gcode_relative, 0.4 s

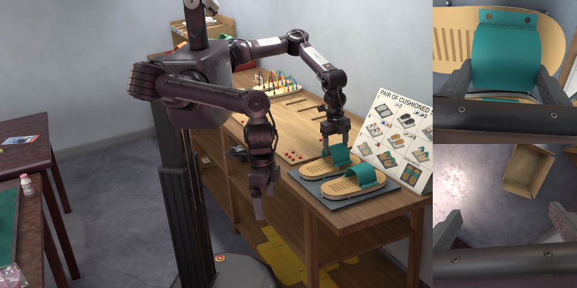R 389 -477 265, 0 0 -100, 0 100 0, 110. L 500 189 109, 0 0 -100, 77 64 0, 75. Base. Camera 699 -1495 953, -35 84 -42, 94 33 -13

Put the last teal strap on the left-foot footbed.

T2 G91 G1 X2.4 Y1.5 Z0.2 A0.0 B0.0 C0.0 S71.5
